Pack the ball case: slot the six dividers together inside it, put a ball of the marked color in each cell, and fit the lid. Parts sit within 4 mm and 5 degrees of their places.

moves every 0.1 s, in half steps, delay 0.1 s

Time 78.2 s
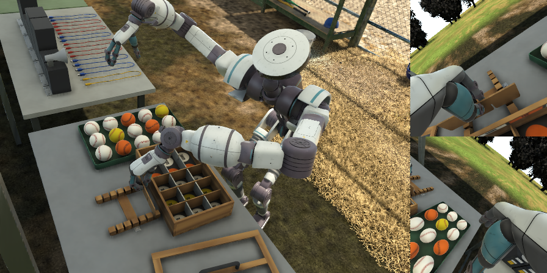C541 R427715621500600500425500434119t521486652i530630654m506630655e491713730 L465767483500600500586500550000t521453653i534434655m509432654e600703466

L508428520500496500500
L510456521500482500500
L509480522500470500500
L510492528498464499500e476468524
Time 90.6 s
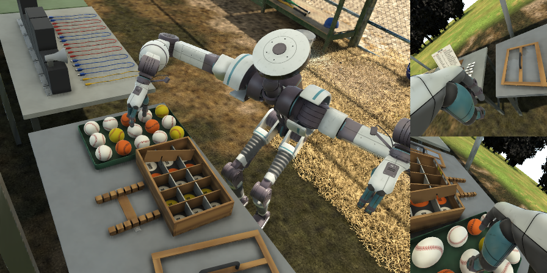C541 R451765569500600500454500411050t522510653i522606654m509554593e467739704 L650714428501600500554500584014t521460653i534425655m509424655e741731495

R528530454
R516538477
R505528494
hold
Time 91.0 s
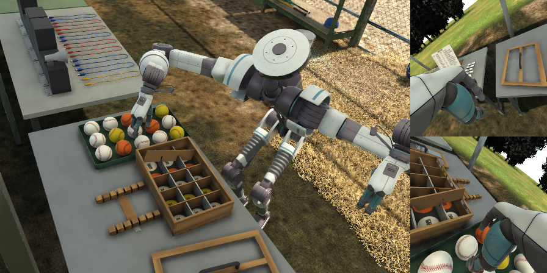C541 R455772562500600500454500411050t522510653i522606654m509554593e464745698 L650714428500600500554500584014t521460653i534425655m509424655e741731495

hold
hold
R500520496500498500500
R499540493
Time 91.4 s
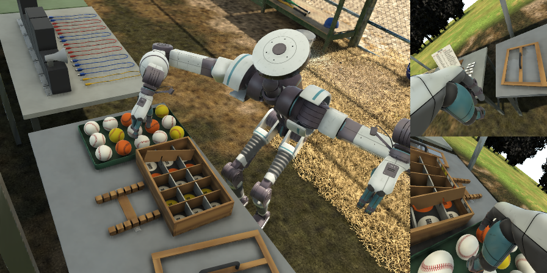C541 R455773562500600500455500411050t522510653i522606654m509554593e464745698 L650714428500600500554500584014t521460653i534425655m509424655e741731495

R499548493
R501546494e502500501
R502542496
R500532500
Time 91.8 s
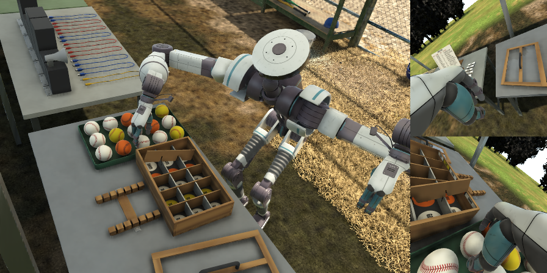C541 R455783560500600500455500411050t522510653i522606654m509554593e464746698 L650714428500600500554500584014t521460653i534425655m509424655e741731495

R499518502
hold
hold
Rt500501500i500497500
Rt500504500i500494500
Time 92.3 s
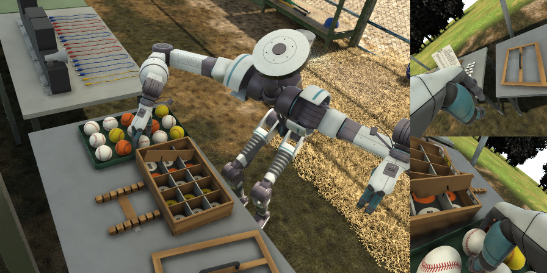C541 R455785560500600500455500411049t522510653i522605654m509554593e465746699 L650714428500600500554500584014t521460653i534425655m509424655e741731495

hold
Rt500504500i500494500
Rt500501500i500498500
Rt500506500i500494500m500500498
Rt500511500i501490500m500499496
Rt500512499i501489499
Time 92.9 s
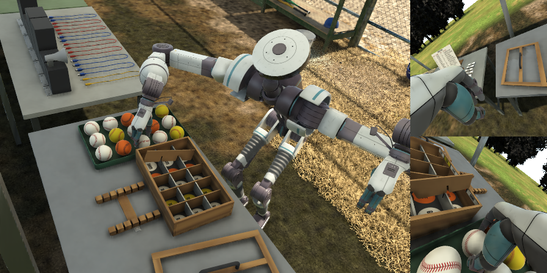C541 R455785560500600500455500411044t522512653i521600654m509554592e465746699 L650714428500600500554500584014t521460653i534425655m509424655e741731495

R500502500t500513499i501488499m500500496
Rt501513499m500500496
Ri501488499m500500496
Rm500500496
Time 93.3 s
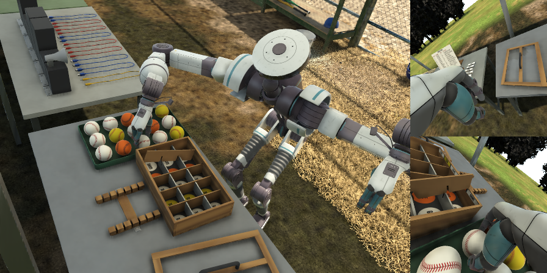C541 R455785561500600500455500411042t521513653i521599654m509554587e465746699 L650714428500600500554500584014t521460653i534425655m509424655e741731495

hold
R500496500m500500496
R500474500
R501446498m500500497
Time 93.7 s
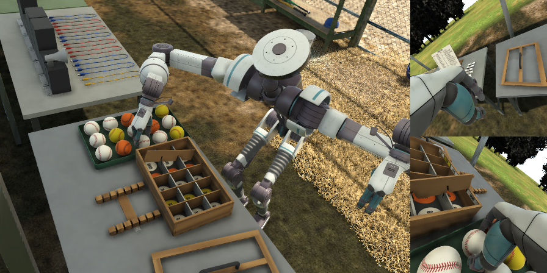C541 R455785561500600500455500411042t521513653i521599654m509554582e465746699 L650714428500600500554500584014t521460653i534425655m509424655e741731495

R503418495m500501498
R505404487
R515414463 L500500500
R524436436501500498500m500501499
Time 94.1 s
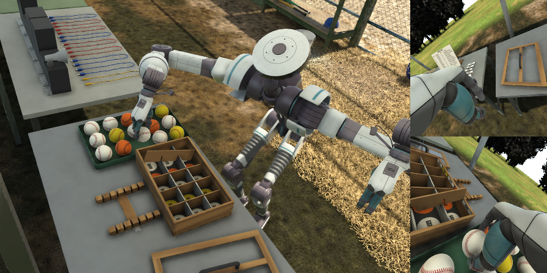C541 R456767559500600500455499411043t521513653i521599654m509555580e460748690 L650714428500600500554500584014t521460653i534425655m509424655e741731494

R533464414e458534380
R536488404
R537504411
R532514424
